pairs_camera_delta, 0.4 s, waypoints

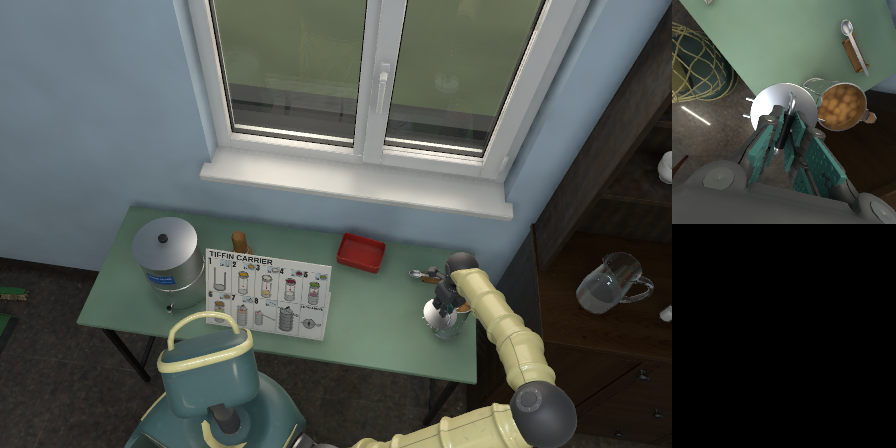R 324 249 1562, -4 57 82, 87 -39 31, 13. Base. Camera 1735, 4 -57 -82

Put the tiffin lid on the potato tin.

position x=+93 y=-32 z=+32 rotation rx=+0.0 ry=+0.4 rz=+0.1 grip=-13 | base forward=+0 left=+0 turn_left=+0.0
